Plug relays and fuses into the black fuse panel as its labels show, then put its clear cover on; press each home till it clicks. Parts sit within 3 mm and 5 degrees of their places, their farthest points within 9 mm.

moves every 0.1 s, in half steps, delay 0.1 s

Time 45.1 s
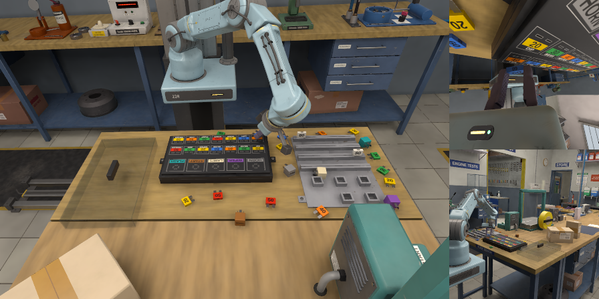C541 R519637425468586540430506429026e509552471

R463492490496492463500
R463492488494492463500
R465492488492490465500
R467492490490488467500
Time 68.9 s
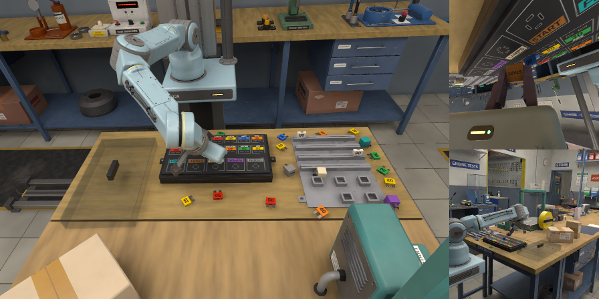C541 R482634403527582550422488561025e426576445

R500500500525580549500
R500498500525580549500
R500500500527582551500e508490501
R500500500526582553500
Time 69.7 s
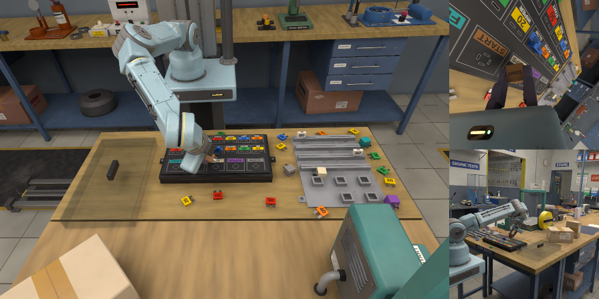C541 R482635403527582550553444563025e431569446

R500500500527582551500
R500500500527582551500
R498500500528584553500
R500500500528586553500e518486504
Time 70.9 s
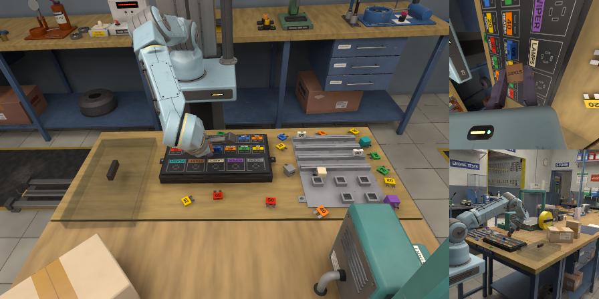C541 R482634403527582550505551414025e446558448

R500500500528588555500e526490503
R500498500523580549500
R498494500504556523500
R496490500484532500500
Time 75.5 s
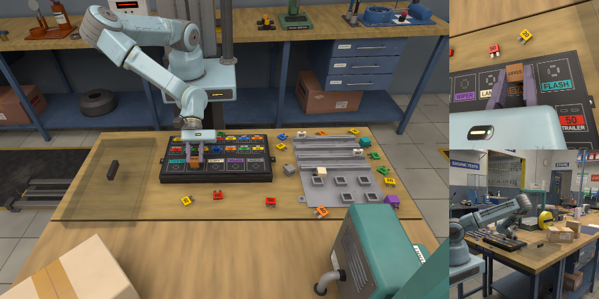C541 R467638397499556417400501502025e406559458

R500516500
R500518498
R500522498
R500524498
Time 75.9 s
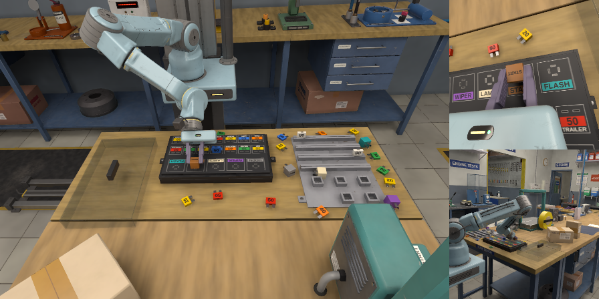C541 R467639397499556417400501502025e406561457

R500528498
R500530498
hold
hold
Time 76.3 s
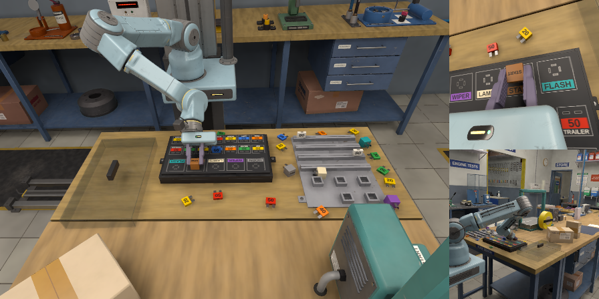C541 R467640397499555417400501502025e406562457

R500512500
R500504500504500502510
R498502500504500502505
R496502500
hold
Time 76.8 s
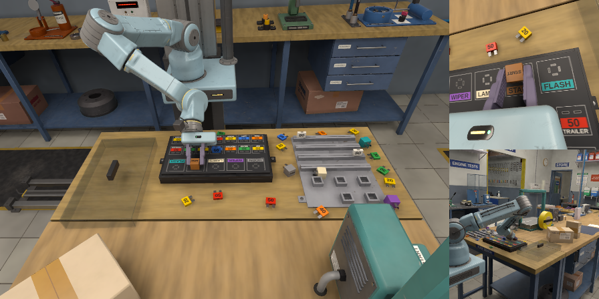C541 R467640397499557418400500502031e407561457

hold
hold
R500476500
R500450500
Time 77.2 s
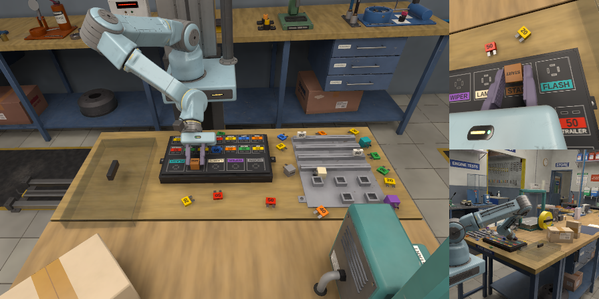C541 R467639396498557418400500502030e407559458

R500432500e501442526
R500432500501496506510e505440529
R500454500502474536500e524438523
R500482500500450570500e543444515
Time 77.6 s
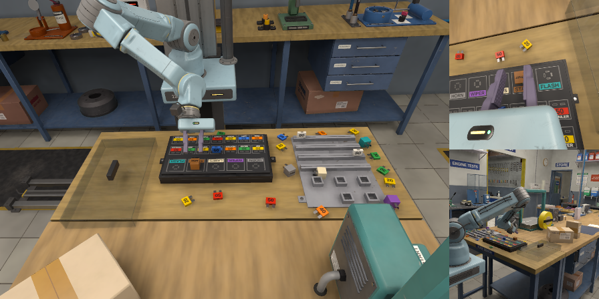C541 R467625397499557418401488494039e409546463

R500498498500440587500e551450510
R500500500502438589500
R500500500502438589500
R498502500502440587500
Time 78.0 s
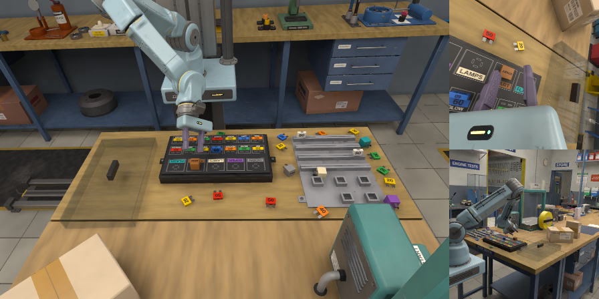C541 R467625397499557418433438458041e418538465

R498500500502438587500e551468508
R502498500503440581500
R513498506510454551500
R531496511518468518500
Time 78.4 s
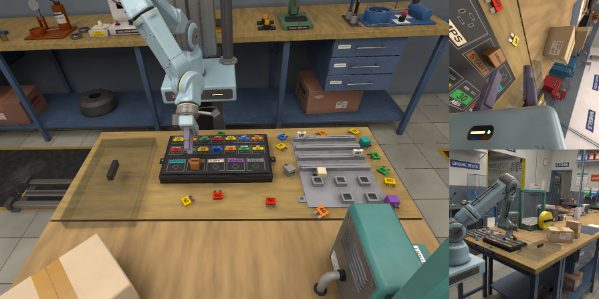C541 R468625397501559420507420441040e431528468

R550496520522472500500
R567500528524470499500
R577502531522470498500
R577502531521470496500
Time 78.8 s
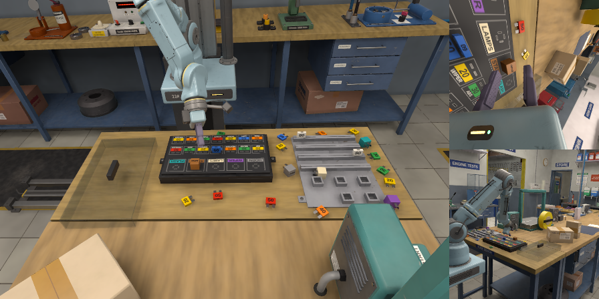C541 R482625403518572433522430431040e437524471

R573504530519468496500
R575504530516466498500
R577506531514464498500
R577508533514464498500
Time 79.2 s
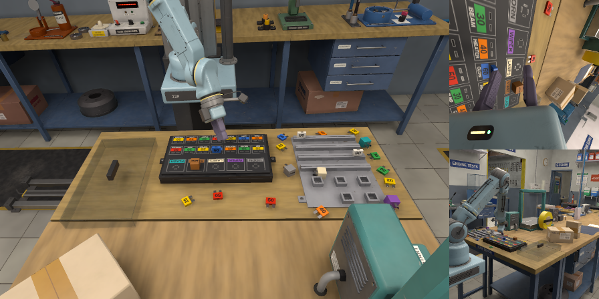C541 R498626409534579449538439431040e444523471

R575510530512464499500
R577508531508464501500
R575510530506464503500
R575510530503464506500
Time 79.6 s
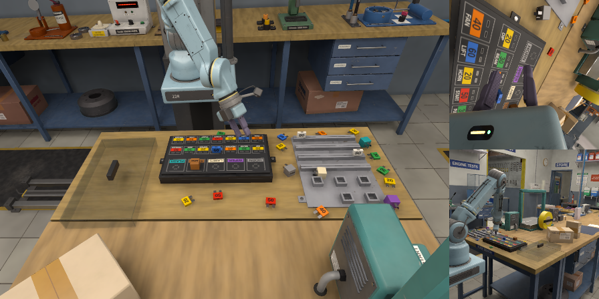C541 R515628416546582466557444440041e453524470

R575510530501464508500
R577510533499464510500
R575510530496466514500
R575510530494468517500
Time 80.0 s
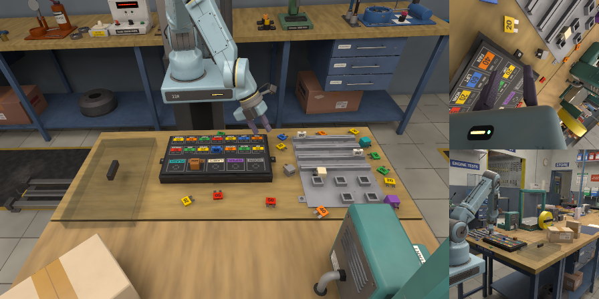C541 R532630423546586478575449458040e470525471

R577510533492468519500
R577510531492470521500
R575512530493472523500
R577512531493472525500
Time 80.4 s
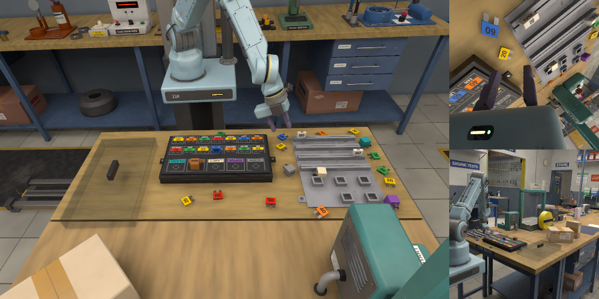C541 R549632430537591483590460481040e493526480

R575512530493474525500
R577512531493476527500
R575514530493476527500
R575514530493476527500
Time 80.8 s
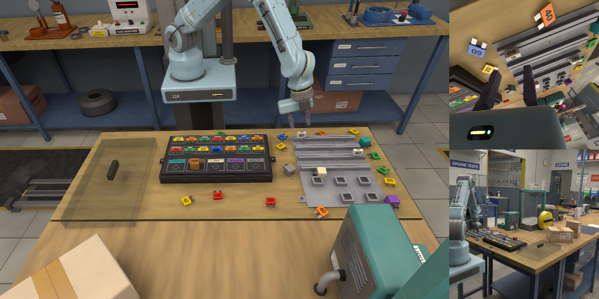C541 R563635436523596484597477498040e509531489

R577516533493476527500
R575524532495476528500
R558546523497478528500
R537562514497480526500
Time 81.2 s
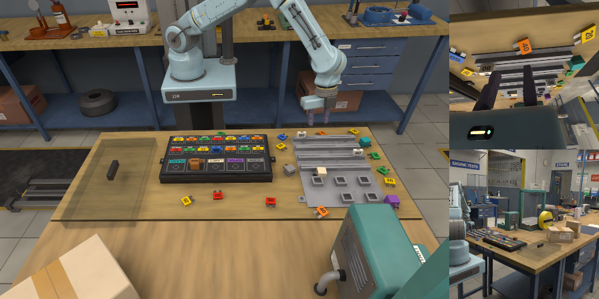C541 R581641443503598482598500519040e529547500

R517544506498488516500
R506516503
hold
hold
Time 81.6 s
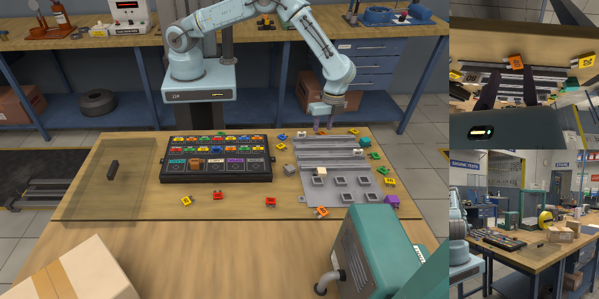C541 R583647444497598481597508524041e533554500

hold
hold
R498510500502498496500
R498520500
R498522498502498498500
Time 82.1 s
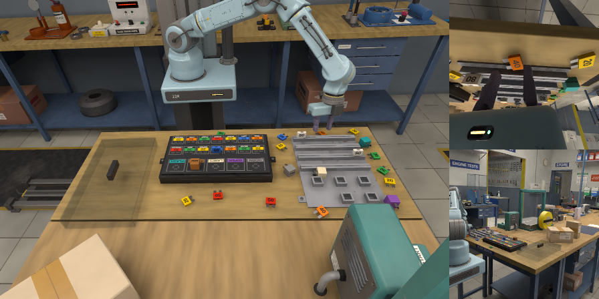C541 R583649444499598482597506525040e533554499

R500518500
R500514500
R500510500
hold
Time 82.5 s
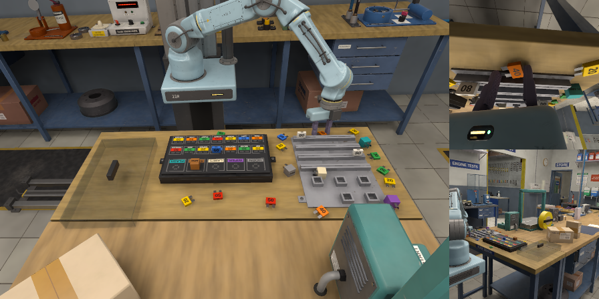C541 R582652444499598483597505525040e533556498

hold
R500500500500500498487
hold
R500500500500500500500
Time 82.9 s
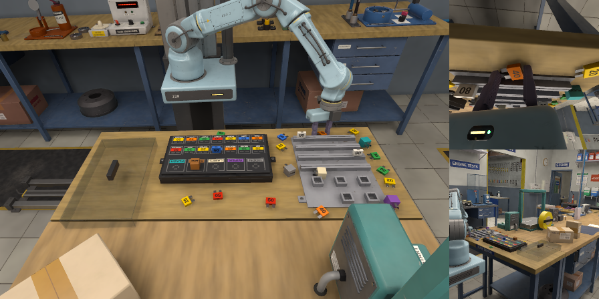C541 R582652444500599483597504525038e533556498

hold
R500500500500500500493
hold
hold
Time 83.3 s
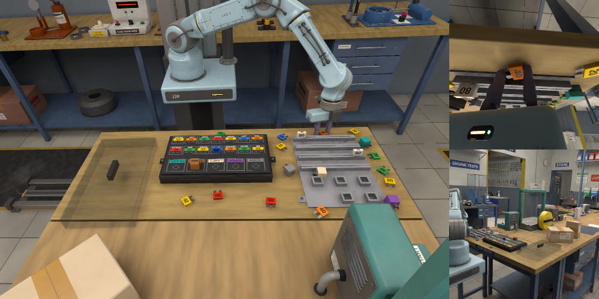C541 R582652444500599483597505525032e533556498

R500478500
R498454500500498500500
R482440498502492502500
R462440494504486502500
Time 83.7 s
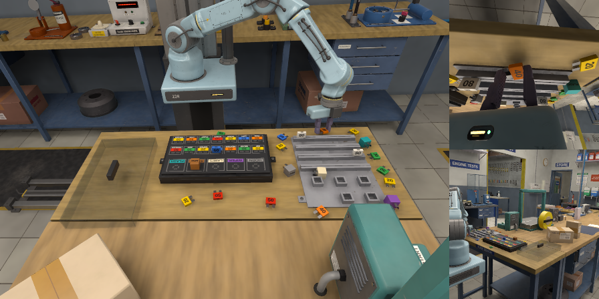C541 R582646444500599483596505527031e530550499

R437456487506478503500
R417478485508470505500
R411492484508468505500
R409494484508466505500
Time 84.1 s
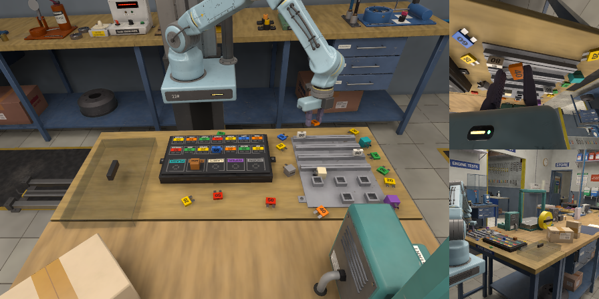C541 R567638441500599487589506545031e519538493

R411498484510468503500
R409500482510468503500
R407502482508466503500
R411504484508468501500
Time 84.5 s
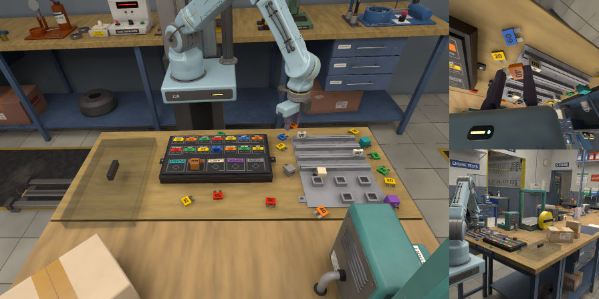C541 R547638437500600493575504566031e505531485

R411506484508468501500
R413508484508470501500
R431512488506474501500
R453518493504480500500
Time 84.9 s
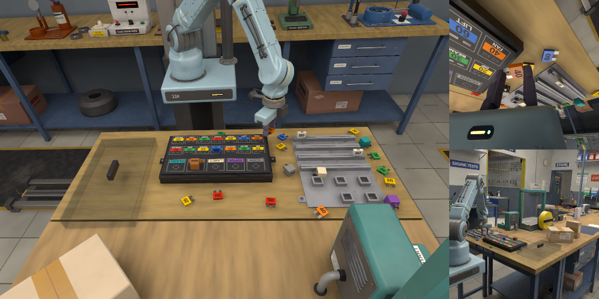C541 R528639434501600498557501582031e492529477

R478512496502490500500
R494504499
hold
R500500500500500500500
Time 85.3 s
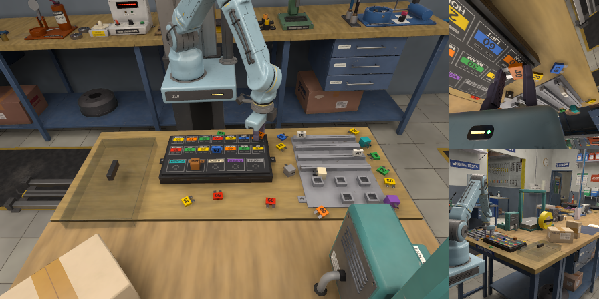C541 R524641433501600500552500586031e490529476

hold
hold
R500502500
R498506500500498500500
R498508500
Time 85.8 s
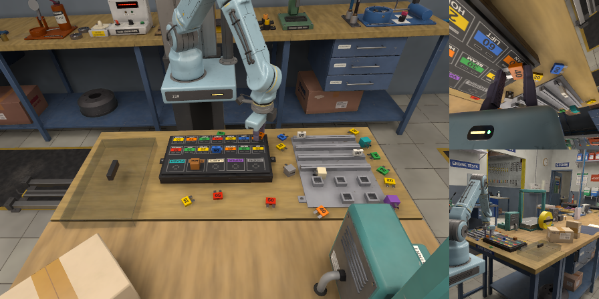C541 R524642433501600500551500586031e490530475

R500508500
R500510500
R500510500
R500510500
